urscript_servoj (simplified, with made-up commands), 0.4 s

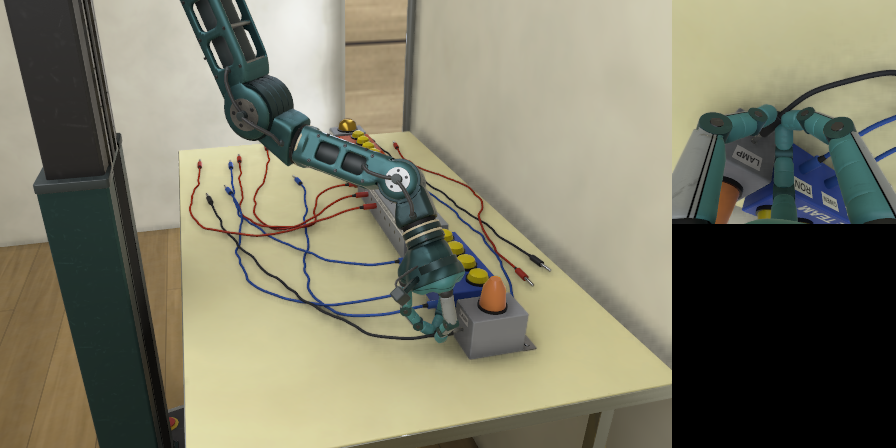R joints 39 16 62 -30 -45 -123, 415 -305 824, 12 0 -99, -20 98 -2, 4, tips 0 -17 152, 5 3 150, -7 4 150. Torso joints 823. Base. Camera 90 -1057 1417, 19 87 -45, 98 -22 -1
servoj([0.6743, 0.2769, 1.0906, -0.5265, -0.7930, -2.1423])
rq_move(248)
set_thumb([0.000, -0.017, 0.152])
set_index([0.005, 0.003, 0.150])
set_middle([-0.007, 0.004, 0.150])
set_torso([0.823])
set_base([0.000, 0.000, 0.0000])

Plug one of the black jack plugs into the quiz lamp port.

servoj([0.7146, 0.2347, 1.1191, -0.4334, -0.6284, -2.1199])
rq_move(207)
set_thumb([0.000, 0.014, 0.133])
set_index([-0.024, -0.013, 0.122])
set_middle([0.022, -0.012, 0.122])
set_base([0.000, 0.000, 0.0001])
